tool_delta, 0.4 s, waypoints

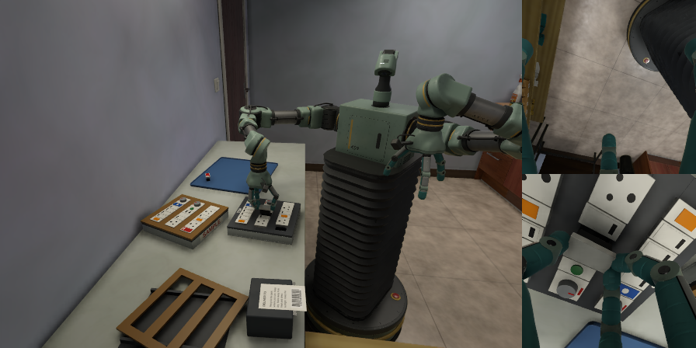R -12 576 937, 2 100 -2, -96 2 26, 28, tips 0 -48 148, 6 7 145, -6 7 145. L 428 364 715, 0 100 0, -70 0 72, 142, tips 0 82 147, 71 -41 147, -71 -41 147. Base. Camera 658, -1 43 90, 100 1 0

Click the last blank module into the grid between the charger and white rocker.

R499501524501500500485t500521496i488489491m512489491 L500500500 B500500500
